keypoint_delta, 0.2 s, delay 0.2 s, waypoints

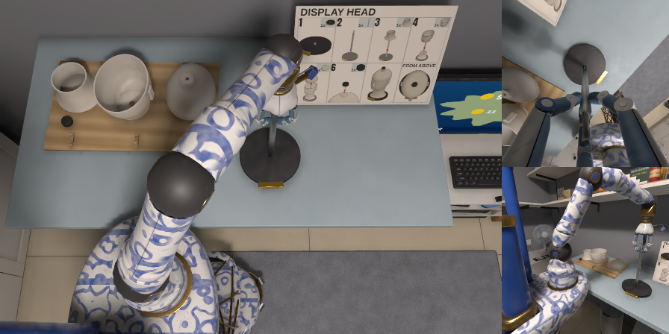R 56 948 461, 0 100 -2, 6 -1 -100, 11, tips 0 -13 146, 11 7 146, -13 6 146. Base. Camera 1213, 0 94 33, 100 0 0

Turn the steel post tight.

R501500499497500504506500496t500499500i501501500m499501500 B501500500
